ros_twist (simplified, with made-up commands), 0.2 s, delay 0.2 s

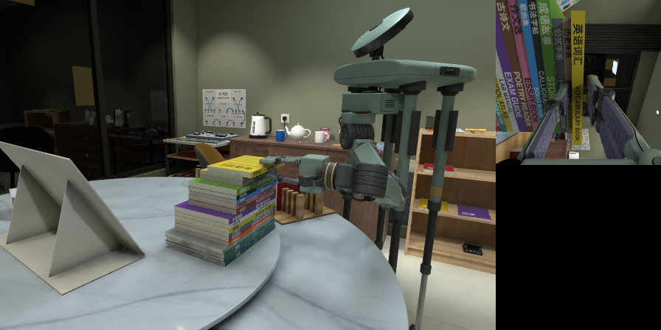R 802 278 206, 53 -85 -1, 1 0 100, 25. Base. Camera 1203 956 379, -44 -88 -21, -90 45 1

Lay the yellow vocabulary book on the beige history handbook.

twist: {linear: {x: 0.002, y: -0.015, z: 0.058}, angular: {x: 0.22, y: 0.16, z: -0.01}}
gripper: {position: 0.025}
cmd_vel: {linear: {x: 0.000, y: 0.000}, angular: {z: 0.00}}
